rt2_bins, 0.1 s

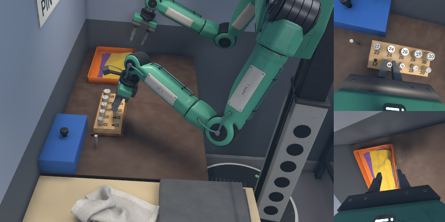R 634 -302 125, 31 6 -95, -93 -18 -31, 45. L 595 197 86, 37 6 -93, 19 -98 1, 13. Base. Camera 272 1252 899, 9 -80 -60, -98 -18 8

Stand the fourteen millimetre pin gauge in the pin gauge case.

0 128 128 128 128 128 128 151 128 128 127 128 128 128 239 128 128 128
